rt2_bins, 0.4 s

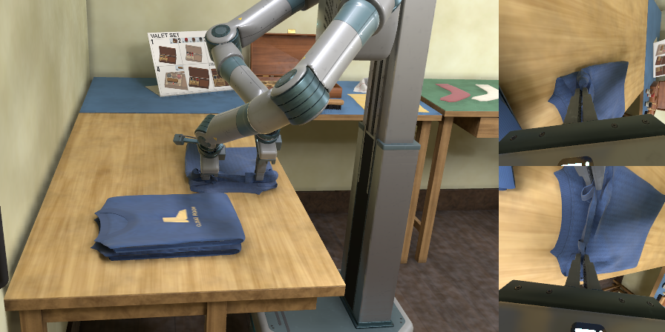R 320 112 39, 0 -45 -89, -1 -89 45, 7. L 481 112 41, -1 -67 -74, -1 -74 67, 5. Base. Camera 629 1707 710, -16 -92 -37, -99 15 5

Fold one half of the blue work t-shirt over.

0 128 128 128 128 128 128 213 128 128 128 128 127 128 209 128 128 128
